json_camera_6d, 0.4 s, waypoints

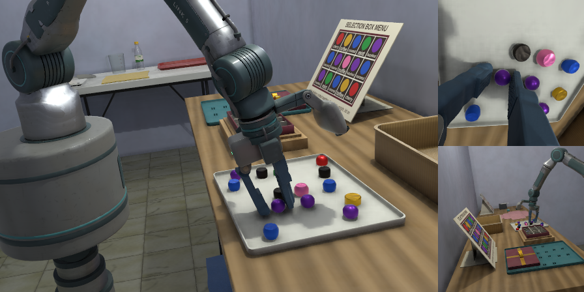R 120 100 738, 33 88 34, 93 -36 1, 31. Base. Camera 376, -11 -94 -33
{"arm": {"position": [0.120, 0.100, 0.738], "rotation": [-0.133, -0.315, 0.940, 0.933, -0.360, 0.012], "gripper": 0.031}, "base": [0.000, 0.000, 0.000]}

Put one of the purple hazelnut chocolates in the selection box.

{"arm": {"position": [0.119, 0.100, 0.738], "rotation": [-0.133, -0.316, 0.939, 0.933, -0.359, 0.012], "gripper": 0.020}, "base": [0.000, 0.000, 0.000]}
